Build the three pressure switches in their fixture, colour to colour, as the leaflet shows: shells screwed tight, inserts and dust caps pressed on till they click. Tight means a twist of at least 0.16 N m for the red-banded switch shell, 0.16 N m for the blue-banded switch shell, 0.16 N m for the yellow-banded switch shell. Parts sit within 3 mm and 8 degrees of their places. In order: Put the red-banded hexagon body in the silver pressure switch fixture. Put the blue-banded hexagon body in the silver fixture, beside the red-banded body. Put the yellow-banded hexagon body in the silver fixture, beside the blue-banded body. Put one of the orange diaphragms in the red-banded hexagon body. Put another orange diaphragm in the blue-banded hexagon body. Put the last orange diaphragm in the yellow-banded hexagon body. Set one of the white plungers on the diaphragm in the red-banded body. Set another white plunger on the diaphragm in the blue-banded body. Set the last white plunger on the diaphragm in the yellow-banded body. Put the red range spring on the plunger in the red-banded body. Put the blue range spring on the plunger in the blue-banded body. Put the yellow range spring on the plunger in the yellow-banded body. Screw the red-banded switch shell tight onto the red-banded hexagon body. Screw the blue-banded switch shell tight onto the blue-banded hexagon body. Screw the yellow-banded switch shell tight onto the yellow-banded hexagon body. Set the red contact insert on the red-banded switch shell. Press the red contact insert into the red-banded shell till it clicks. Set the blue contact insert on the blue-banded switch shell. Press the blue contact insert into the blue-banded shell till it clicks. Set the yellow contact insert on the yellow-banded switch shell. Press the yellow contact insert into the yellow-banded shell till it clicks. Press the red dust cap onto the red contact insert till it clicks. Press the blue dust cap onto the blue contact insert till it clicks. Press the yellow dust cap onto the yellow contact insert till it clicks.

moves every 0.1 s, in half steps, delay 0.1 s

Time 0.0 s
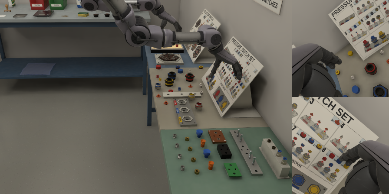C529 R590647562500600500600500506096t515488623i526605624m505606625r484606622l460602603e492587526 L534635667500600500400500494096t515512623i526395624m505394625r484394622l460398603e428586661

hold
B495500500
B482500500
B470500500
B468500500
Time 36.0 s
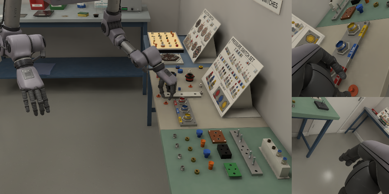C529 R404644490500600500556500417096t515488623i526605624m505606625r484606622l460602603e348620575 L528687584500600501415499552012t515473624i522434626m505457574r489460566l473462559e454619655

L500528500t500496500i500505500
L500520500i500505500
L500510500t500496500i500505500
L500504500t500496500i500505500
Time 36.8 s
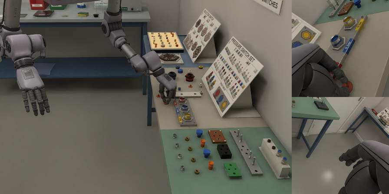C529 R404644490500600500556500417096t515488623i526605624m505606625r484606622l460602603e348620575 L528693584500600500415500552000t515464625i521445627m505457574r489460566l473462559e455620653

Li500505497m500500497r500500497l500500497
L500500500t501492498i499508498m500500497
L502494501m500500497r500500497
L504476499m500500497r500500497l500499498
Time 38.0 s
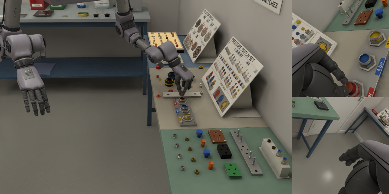C529 R404644490500600500556500417096t515488623i526605624m505606625r484606622l460602603e348620575 L548681582499600500415499552000t514463625i521446626m505456568r489460561l473461555e473620656

hold
hold
hold
L499504497
L499508496
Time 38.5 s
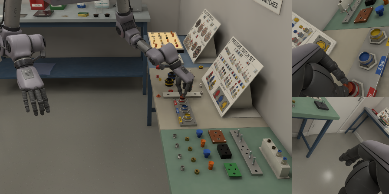C529 R404644490500600500556500417096t515488623i526605624m505606625r484606622l460602603e348620575 L548682582500600500415499552000t514463625i521446626m505456568r489460561l473461555e474621655

L499510496
L498512499
hold
L500504500t503494498i499507497m500500499r500499499l500500499
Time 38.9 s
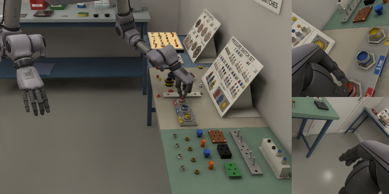C529 R404644490500600500556500417096t515488623i526605624m505606625r484606622l460602603e348620575 L548684581500600500415500552000t514463625i521446626m505456568r489460561l473461555e474621653

hold
hold
L499500502500502500500t502495499i500505498
L500498500500504500500t501498500i500502500
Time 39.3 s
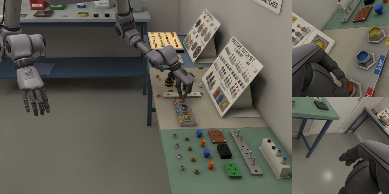C529 R404644490500600500556500417096t515488623i526605624m505606625r484606622l460602603e348620575 L548685581500600500415500552000t515464624i521447626m505456567r488459560l473461554e474621653

L501498498500502500500t499500500i500500501
L501500498500498500500t500501500
Lt500501500i500500499
L500500500500502500500t500501500i500498500
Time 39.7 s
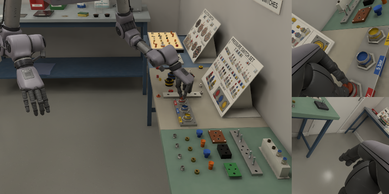C529 R404644490500600500556500417096t515488623i526605624m505606625r484606622l460602603e348620575 L548684581500600500415500553000t514464625i521445627m505456567r488459560l473461554e474621653

L500498500500502500500t500502500i500494500
L499496502t501506499i502486499m500500502r500501502l500500502
L494482504t501510499i502481497m500500504r500501504l500501504
L488466509500506500500i502484498m500500505r500501505
